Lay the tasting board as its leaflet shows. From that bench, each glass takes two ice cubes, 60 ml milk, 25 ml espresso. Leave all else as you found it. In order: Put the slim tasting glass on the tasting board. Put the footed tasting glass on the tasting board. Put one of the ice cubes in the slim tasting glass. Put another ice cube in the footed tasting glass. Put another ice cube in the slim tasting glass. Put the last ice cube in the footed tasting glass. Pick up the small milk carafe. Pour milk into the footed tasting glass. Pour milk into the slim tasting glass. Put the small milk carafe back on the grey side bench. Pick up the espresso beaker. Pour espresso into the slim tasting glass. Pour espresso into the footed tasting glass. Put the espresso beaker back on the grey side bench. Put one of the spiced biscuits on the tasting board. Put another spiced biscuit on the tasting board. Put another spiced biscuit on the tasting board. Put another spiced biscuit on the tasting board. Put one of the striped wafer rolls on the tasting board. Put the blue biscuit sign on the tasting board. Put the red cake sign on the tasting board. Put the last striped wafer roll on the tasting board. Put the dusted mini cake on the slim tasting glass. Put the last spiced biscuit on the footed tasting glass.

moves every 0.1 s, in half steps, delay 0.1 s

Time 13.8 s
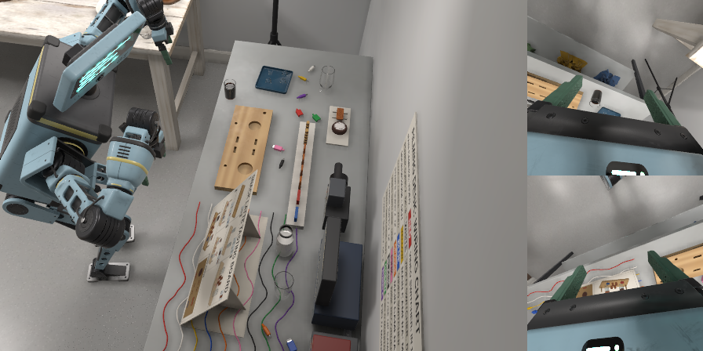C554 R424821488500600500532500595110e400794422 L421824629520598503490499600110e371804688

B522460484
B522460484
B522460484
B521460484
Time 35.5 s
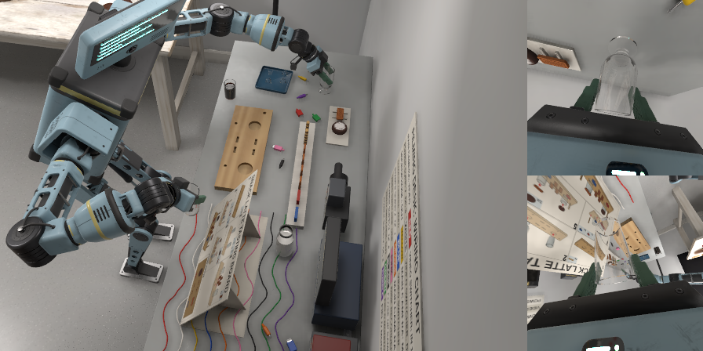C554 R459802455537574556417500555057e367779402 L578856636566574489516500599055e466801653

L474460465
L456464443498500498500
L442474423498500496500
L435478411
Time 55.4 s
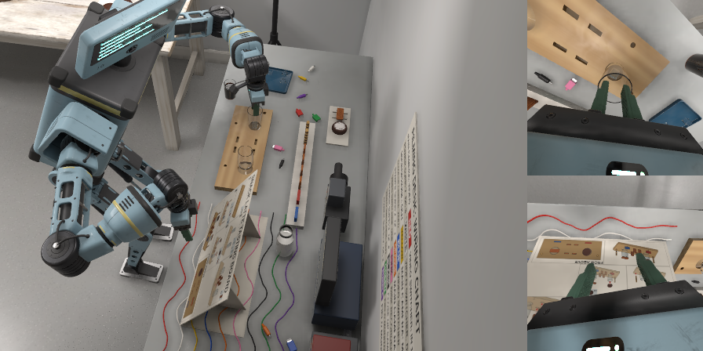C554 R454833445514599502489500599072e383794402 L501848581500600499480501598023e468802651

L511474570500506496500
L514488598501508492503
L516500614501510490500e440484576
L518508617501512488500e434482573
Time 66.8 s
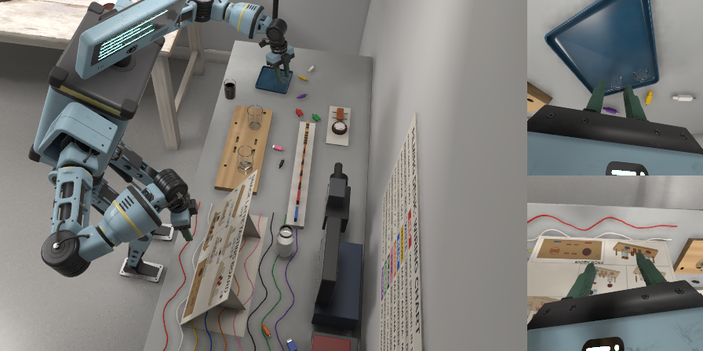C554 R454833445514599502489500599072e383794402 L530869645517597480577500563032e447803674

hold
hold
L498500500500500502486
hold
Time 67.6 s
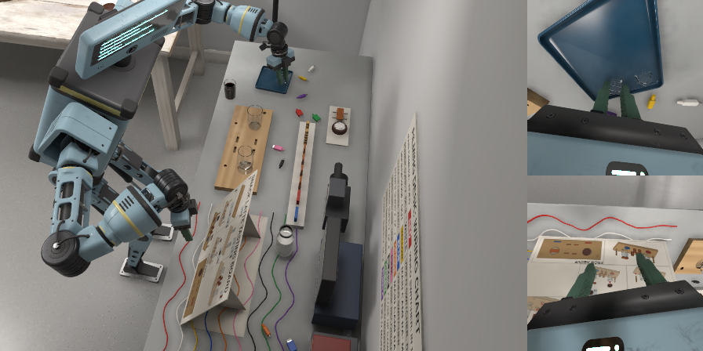C554 R454833445514599502489500599072e383794402 L531871644516597480577500563020e448804673

L500500500500500500500
hold
L500500500
hold
hold
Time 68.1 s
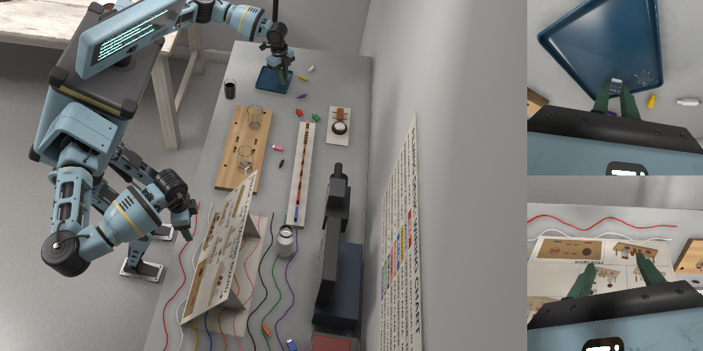C554 R454833445514599502489500599072e383794402 L531871644517596479577500563019e448803673

L500480500
L500460496
L494446481
L484442462
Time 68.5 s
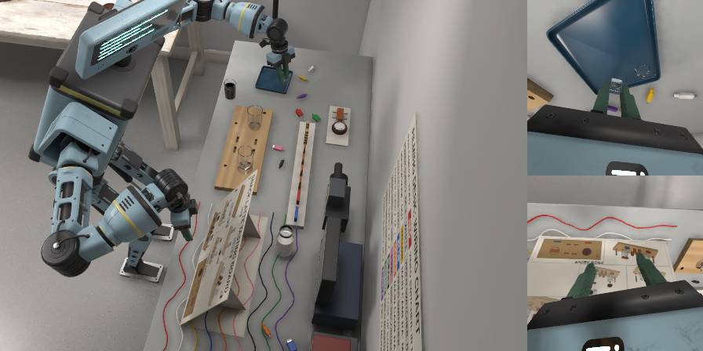C554 R454833445514599502489500599072e383794402 L530865643517596479577500563019e447802674

L472442439500502500500
L462444418
L458448407500502502500
L458454403500502500500e513484493
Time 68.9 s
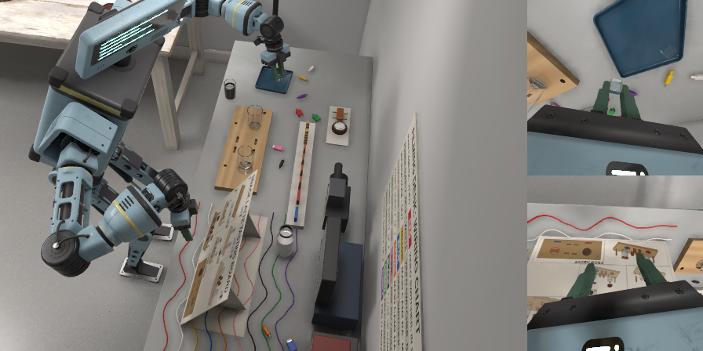C554 R454833445514599502489500599072e383794402 L523853629517596479578500563019e446798676

L458460399500504500500
L458464401
L456468399498504502500
L454472399
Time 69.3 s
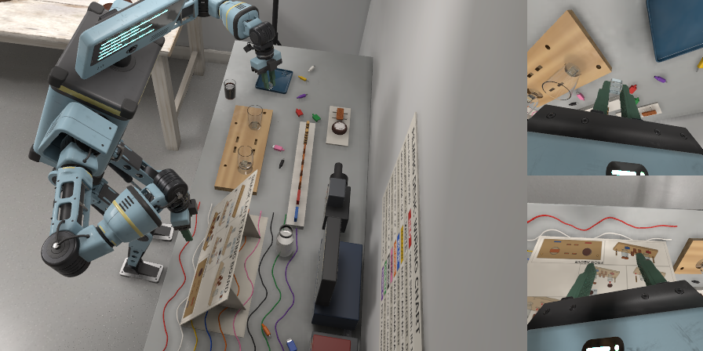C554 R454833445514599502489500599072e383794402 L514844607517596479579499561019e449796674

L454478399
L458488403500502500500e540500460
L466504420
L476518445
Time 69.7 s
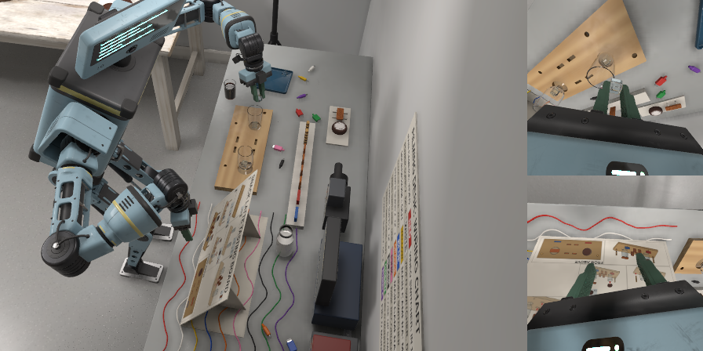C554 R454832445514599502489500599072e383794402 L504840586516596479580500560019e457797666

L487528472
L495532491
L498522500
L500508500
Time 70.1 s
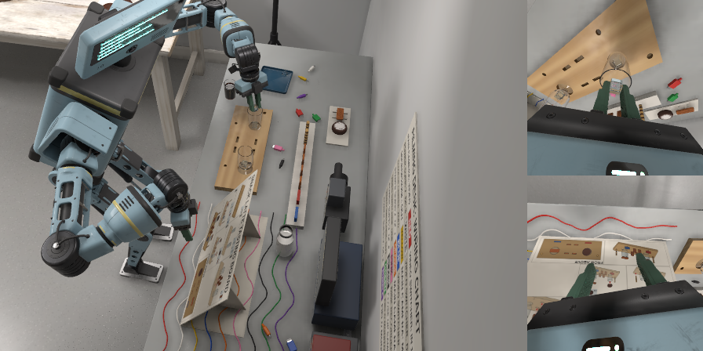C554 R454833445514599502489500599072e383794402 L502846581516596479580500560019e460800662

hold
hold
L500500500500500500510
hold
hold
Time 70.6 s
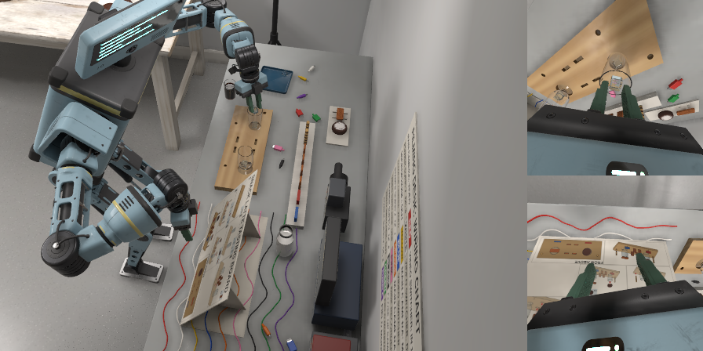C554 R454833445514599502489500599072e383794402 L502846581516596479580500560029e460800662

hold
hold
hold
hold
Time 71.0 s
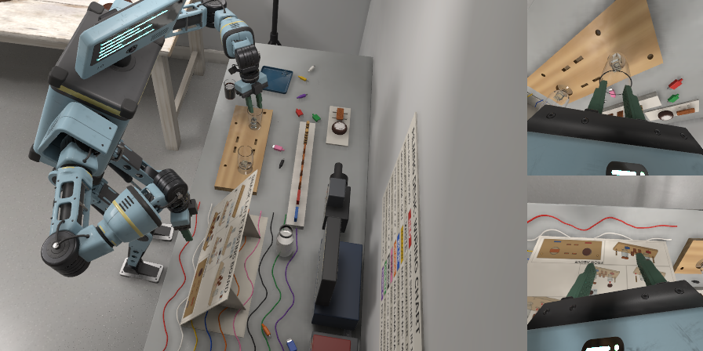C554 R454833445514599502489500599072e383794402 L502846581516596479580500560029e460800662

hold
L505484509
L510470523504502502500
L524474555508504505500
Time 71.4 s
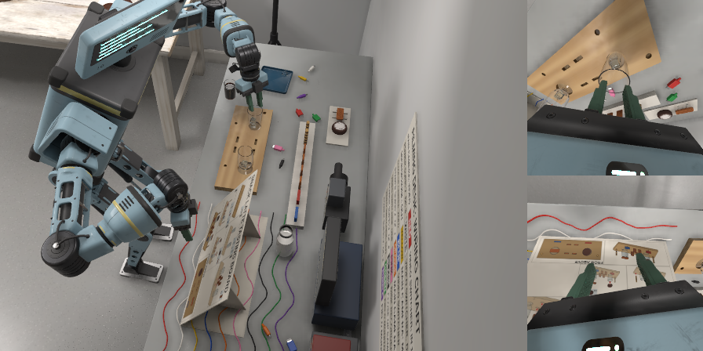C554 R454833445514599502489500599072e383794402 L502844582515597479580500559029e460800662

L539486585511504507500
L547498606513506509500
L549506612517508510500e486484517
L548514614519508510500e493486509
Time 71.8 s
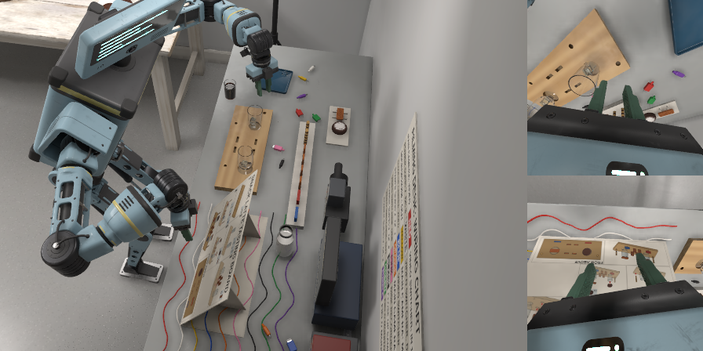C554 R454833445514599502489500599072e383794402 L511842601509599487583500556029e457796666

L549518612521508512500e500490502
L546524614521510512500
L547524612521510512503
L546530614521508512500
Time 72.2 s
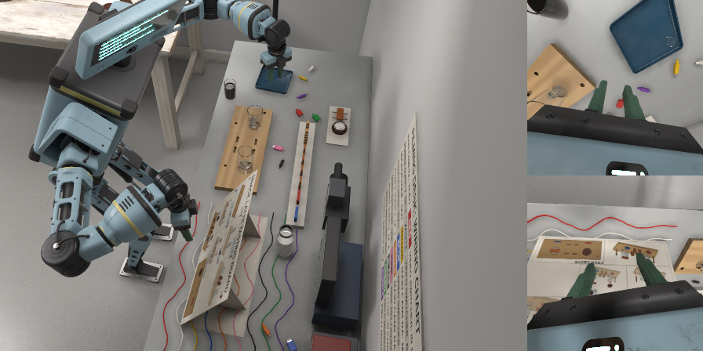C554 R454833445514599502489500599072e383794402 L521846625500600501587500550030e457794667

L547536612521508510500
L541542603517508508500
L536546592515506506500
L523544565512504503500
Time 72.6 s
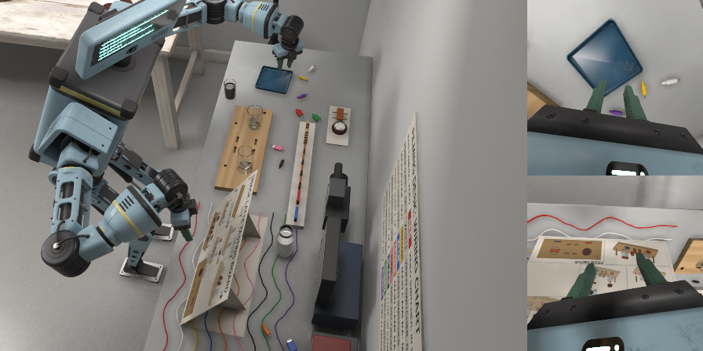C554 R454833445514599502489500599072e383794402 L531854648492599514589501545032e461796662

L511538533
L505522513
L502508502502500500500
hold
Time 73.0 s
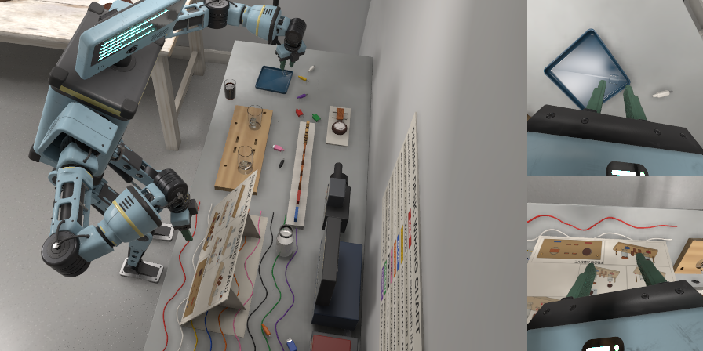C554 R454833445514599502489500599072e383794402 L533860656491598518590500544032e463799659

hold
L496524504e498502502
L493546507
L493552509
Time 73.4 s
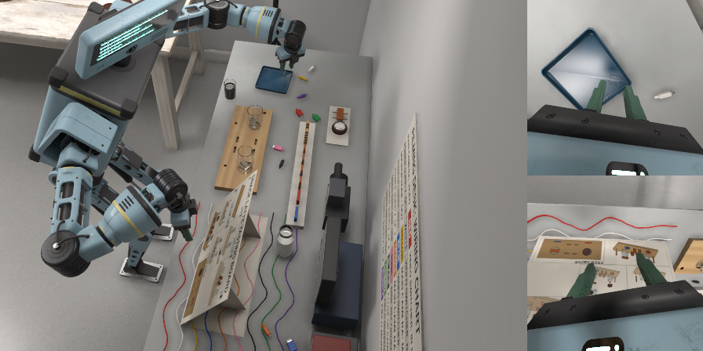C554 R454833445514599502489500599072e383794402 L533864656491598519590500544032e463799659

L495544508
L498526504
L498508500
hold
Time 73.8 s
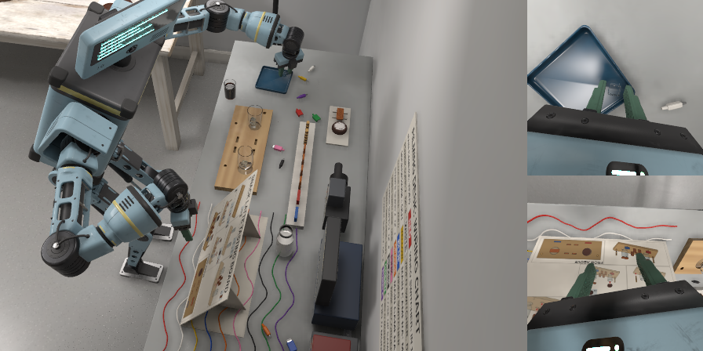C554 R454833445514599502489500599072e383794402 L532871657491598519590500544032e462802659

L500502500500500500486
hold
hold
L498502500498500500497
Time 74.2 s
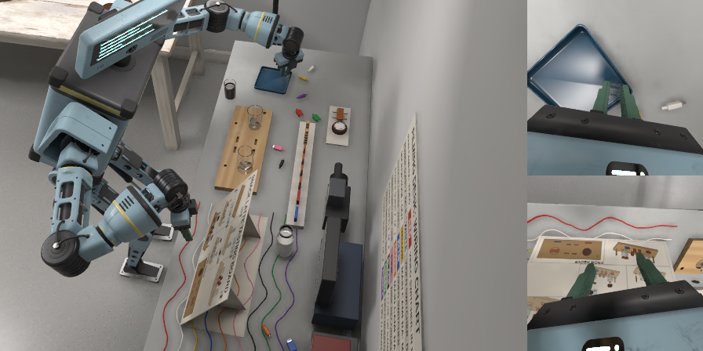C554 R454833445514599502489500599072e383794402 L532871657491598519590500544020e462802659

hold
L500502500500500500500
hold
hold
L502480500
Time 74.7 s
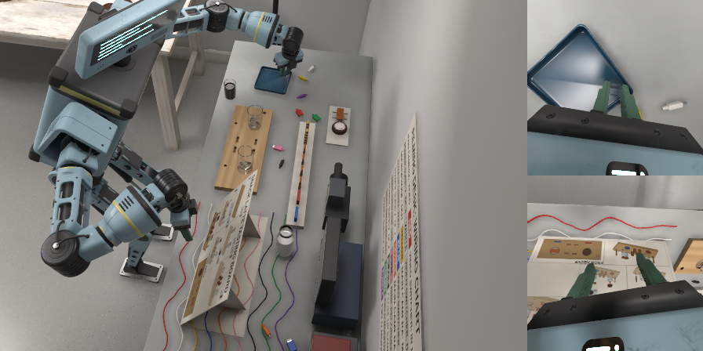C554 R454833445514599502489500599072e383794402 L532871657491598518590500544019e462803659

L500458496
L494442479
L487438456500498500500
L481442432
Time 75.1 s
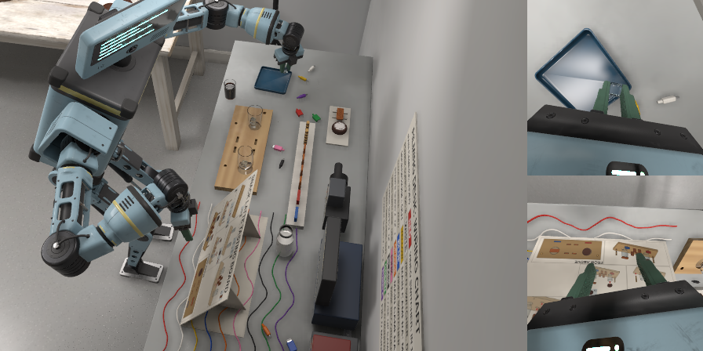C554 R454833445514599502489500599072e383794402 L531864655491598518590500544019e461800661

L475450411500496500500e504478500
L471456398
L469462396500496502500
L469468394500496502500
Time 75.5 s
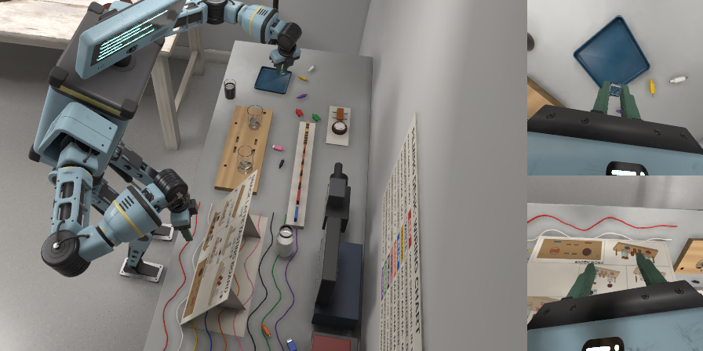C554 R454833445514599502489500599072e383794402 L526852637492598519589499546019e461795661

L469470394500496500500
L469472392498494500500e526494465
L469474392498494502500e528492459
L469478392500496502500e529484455
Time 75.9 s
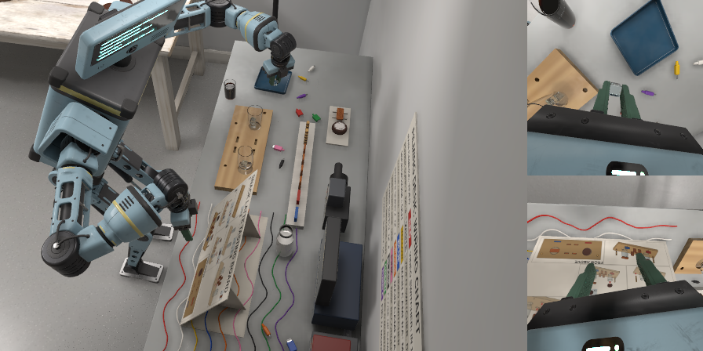C554 R454832445514599502489500599072e383794402 L519845614491598518587499549019e466795655

L467480392500496500500e532478449
L469478392500494500500e530470445
L469482392500494502500e529472439
L469482392498496500500e530480429
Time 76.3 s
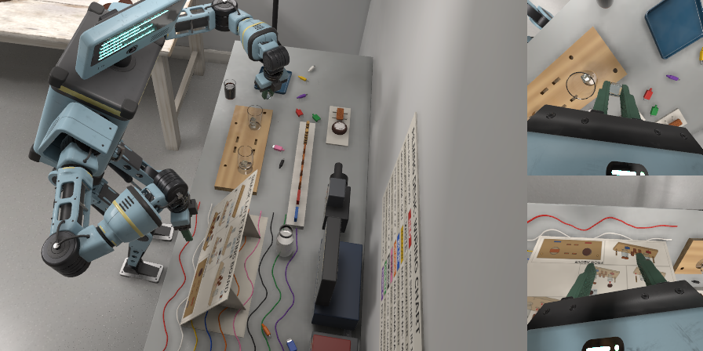C554 R454833445514599502489500599072e383794402 L511841591490598518585499552019e473790644

L467486392498496500500e526480426
L467488392500494500500e522474422
L467486390e519480414
L467490390500496500500e513492413
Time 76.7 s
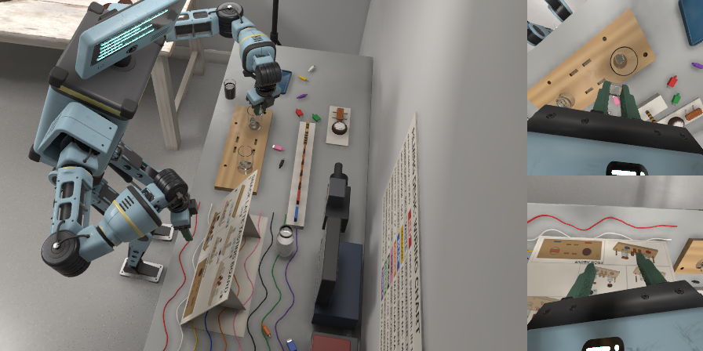C554 R454833445514599502489500599072e383794402 L504837567489598517583499556019e478785628

L469492392498496500500e509498410
L469500394498496502500e506502406
L469504396e500502405
L475510415500498500500
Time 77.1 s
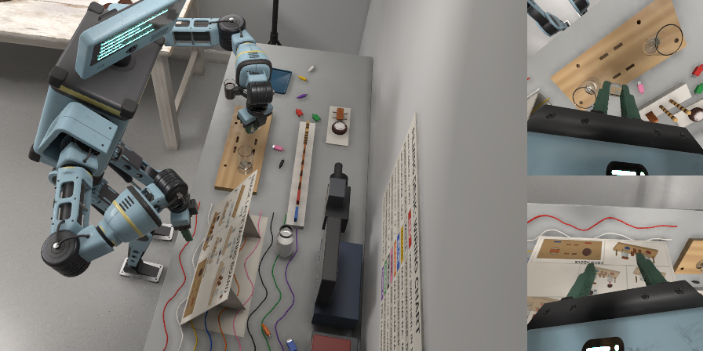C554 R454833445514599502489500599072e383794402 L497836543488598517581500558019e480784608

L482518440
L491530471
L497532492
L500520500
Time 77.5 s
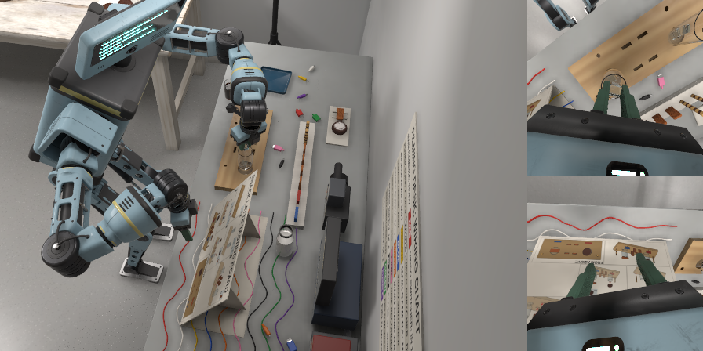C554 R454833445514599502489500599072e383794402 L492840530488598517581500559019e479786595

L500506500
hold
hold
L500500500500500500510
hold
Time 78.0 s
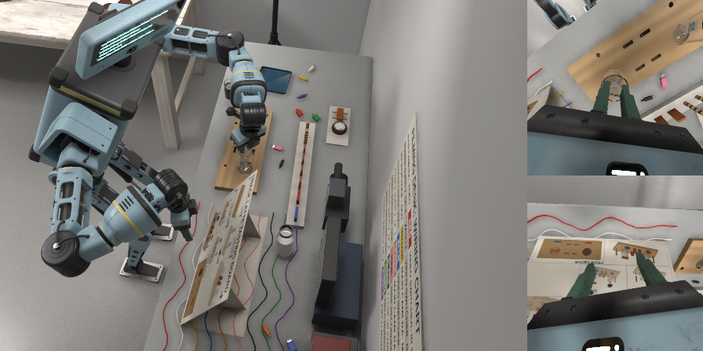C554 R454833445514599502489500599072e383794402 L492842530488598517581500559019e479787595

hold
hold
hold
hold
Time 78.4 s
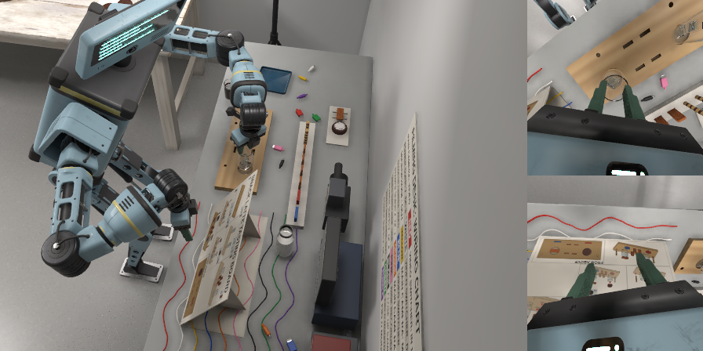C554 R454833445514599502489500599072e383794402 L492842530488598517581500559029e479788595

hold
R502484500 L508486499492504497503
R504468498 L520474498483510494513
R506454499 L538480498465520488500
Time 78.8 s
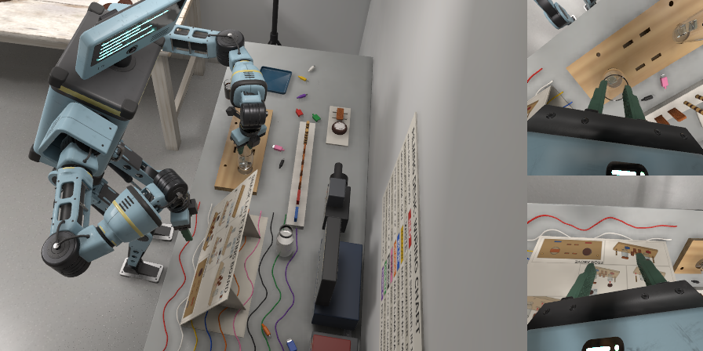C554 R454831445514599502489500599072e384794402 L493841529489598515582500558032e479787596

R506446499 L553496496453528485511
R506452501498500500500e522494502 L557502494445534484500
R504468500e516494502 L555504492442536482510
R502484500 L551506493442534482500
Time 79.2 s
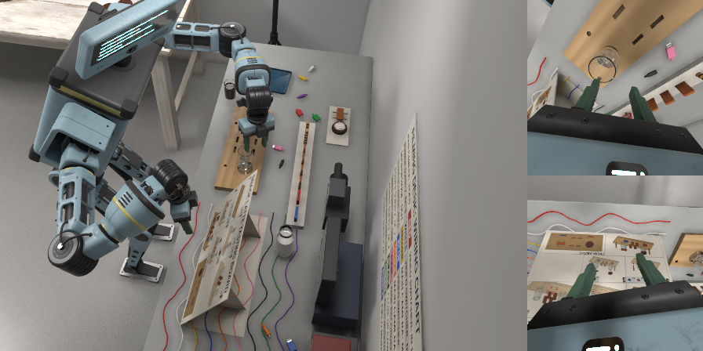C554 R455821445514599502489500599072e388794402 L503839528498599484592508539053e480790610

L549508493441534484510
L549506493441534484500
L551506495446532482505e480560536
L546504499457524485500
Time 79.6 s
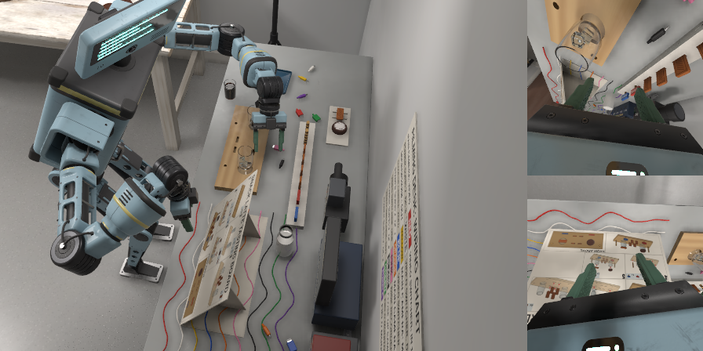C554 R455819445514599501489500599072e389793402 L514840527500582443599507510073e477803625

L538502500471516489500
L520502498485510494500
hold
hold
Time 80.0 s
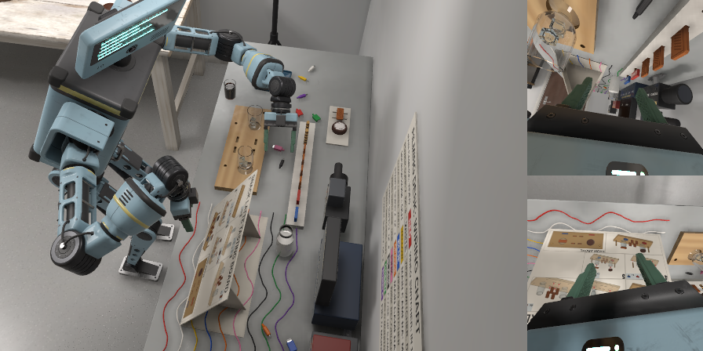C554 R455819445514599501489500599072e389793402 L522841526497567426600500495078e475811626

hold
hold
B501498500
B502493500
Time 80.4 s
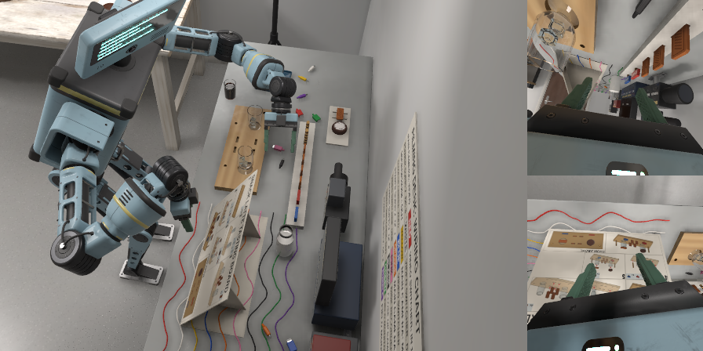C554 R455819445514599501489500599072e389793402 L522841526497567425600500495078e475811626

B502488500
B503484500
B505480500
B506476500
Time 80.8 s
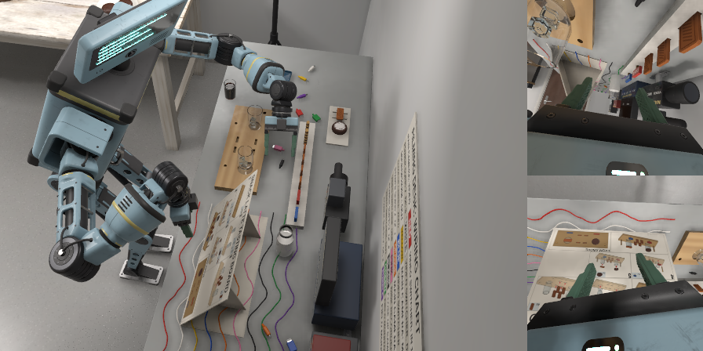C554 R456819439514599501489500599072e389793398 L522841521497567426600500495078e475811622

R502502498 B506473500
B507469500
B508467500
B508465500
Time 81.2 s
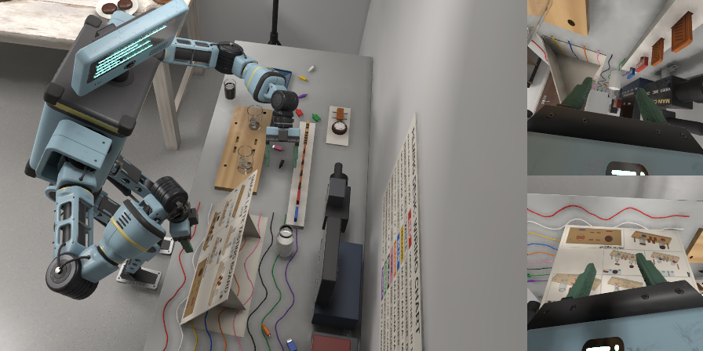C554 R457819427514599501489500599072e390794386 L523841508497567426600500495078e476811610

B509464500
B509463500
B509463500
B508463500
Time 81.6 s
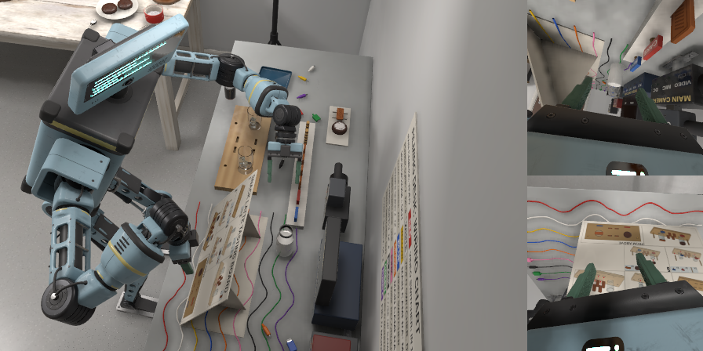C554 R458819410514599501489500599072e392793370 L525841491497567426600500495078e477811594

B508464500
B508466500
B508468500
B507471500
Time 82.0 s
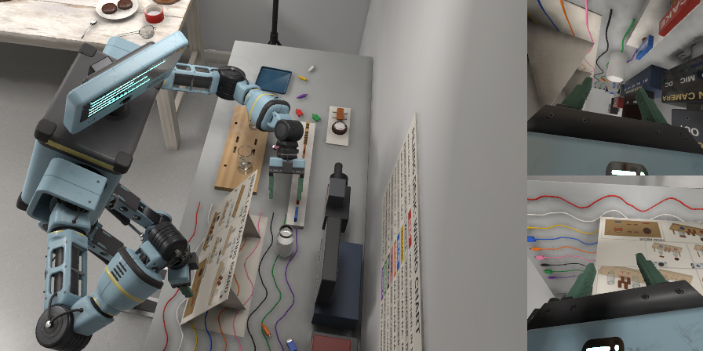C554 R459819394514599501489500599072e393793354 L526841476497567426600500495078e478811577

B506474500
B505478500
B504482500
B503486500
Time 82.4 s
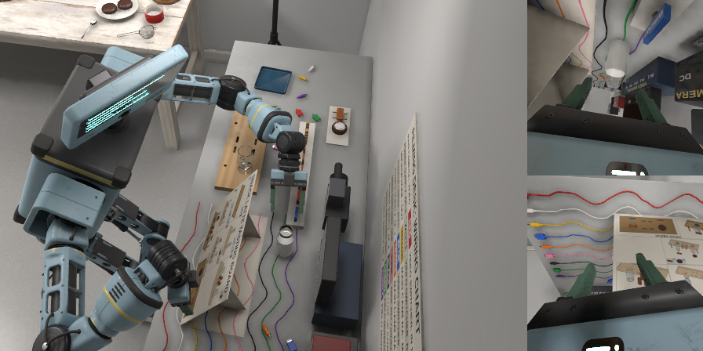C554 R460819383514599501489500599072e394793342 L527841464497567426600500495078e479811565

B502490500
hold
hold
hold
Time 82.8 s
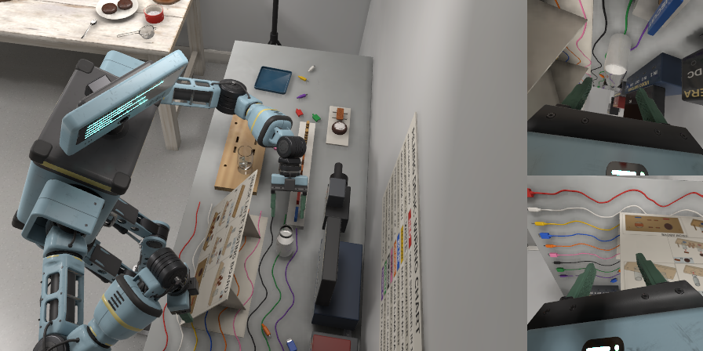C554 R461819379514599501489500599072e394793337 L527841461497567426600500495078e480811561

hold
hold
hold
hold
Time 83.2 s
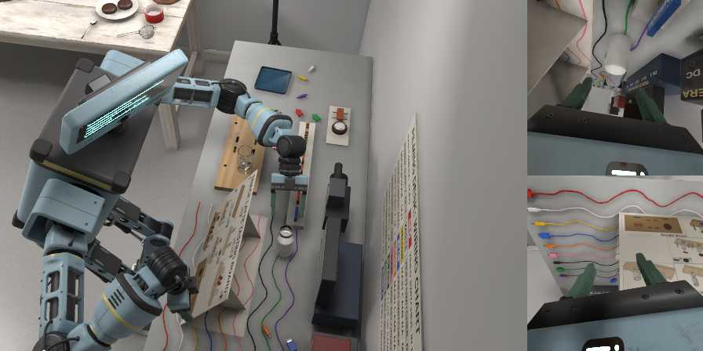C554 R460819380514599501489500599072e394793338 L527841461497567426600500495078e480811561

L500502502
L502514504
L503528506
L504530502
L502524496
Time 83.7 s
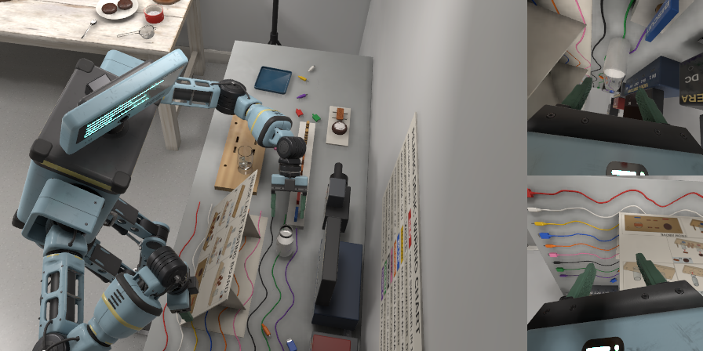C554 R460819380514599501489500599072e394793337 L527844462497567426600500495078e479813561

L501512494
hold
hold
hold
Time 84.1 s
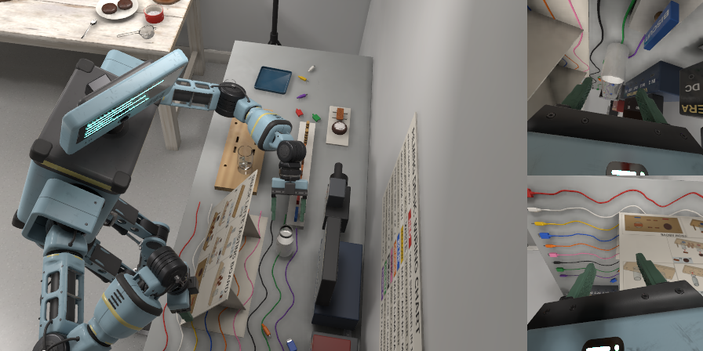C554 R461819380514599501489500599072e394793337 L528847461497567426600500495078e479814560

L497512486500500500496
L495526469500500500492
L494538457
L495542451
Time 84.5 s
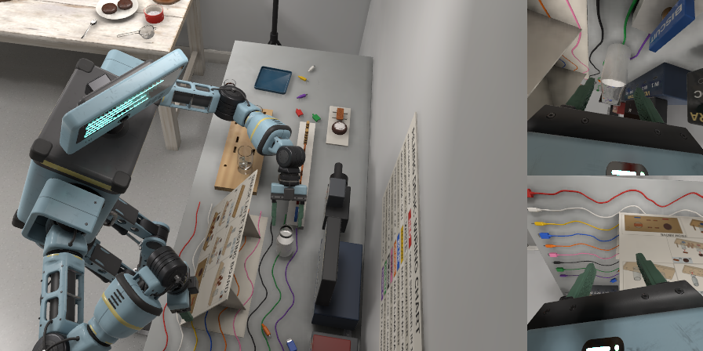C554 R460819380514599501489500599072e394793337 L527851457497567426600500495070e479816557

L495544451
L496540457
L498532466
L499524472
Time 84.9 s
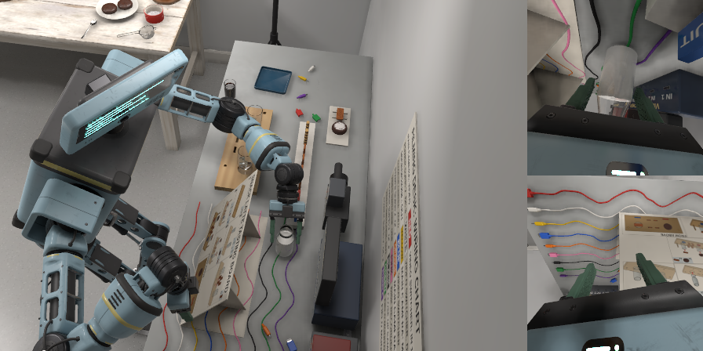C554 R461819380514599501489500599072e394794337 L526860447496567426600500495070e478820548

L500514484
hold
hold
L500500502500500500480
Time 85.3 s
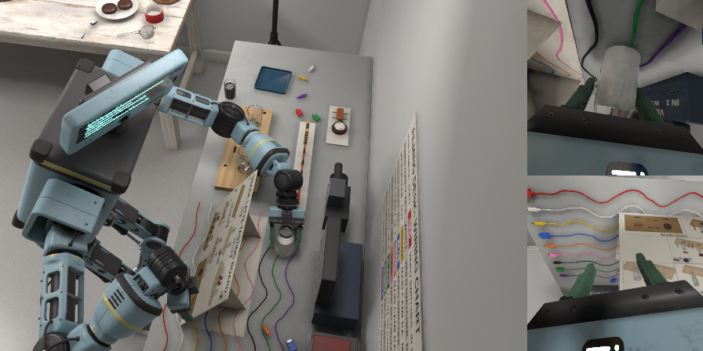C554 R461819380514599501489500599072e394794337 L526862444497567426600500495070e478821543

hold
hold
hold
hold
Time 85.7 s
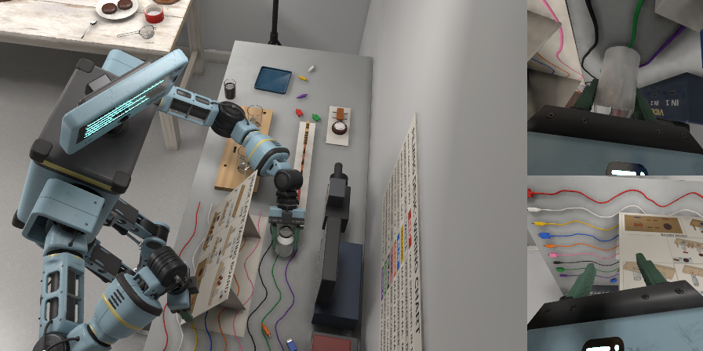C554 R461819380514599501489500599072e394793337 L526862444496567426600500495056e478821544

L500500500500500500491
hold
hold
L502484502e507486507
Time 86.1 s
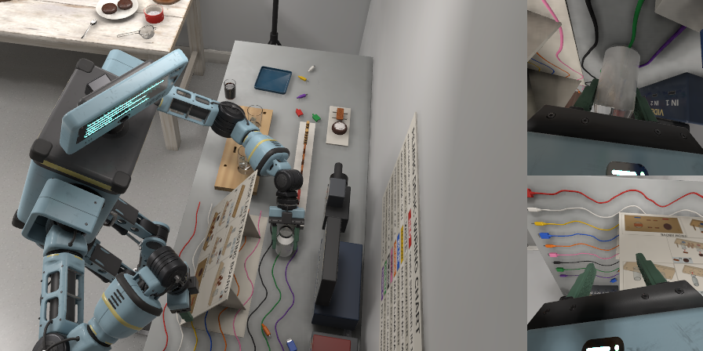C554 R461819380514599501489500599072e394793337 L526862444496567426600500495056e478821544

L501466508
L501452526
L501448548
L501444570500502500500
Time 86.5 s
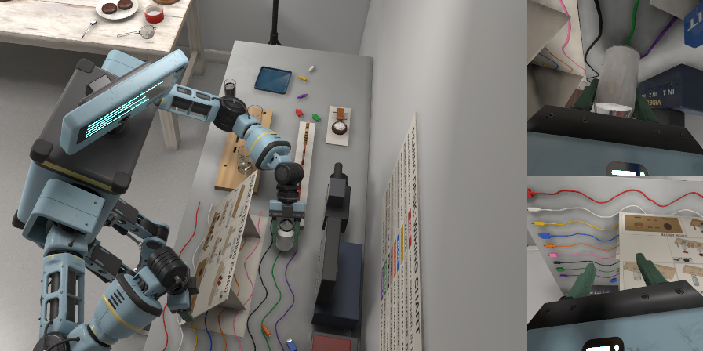C554 R461819380514599501489500599072e394794337 L526855448497567426600500495056e479818547

L495444584
L488450593500504500500e489478587
L484454597e483478587
L481458601504504500500e479476584
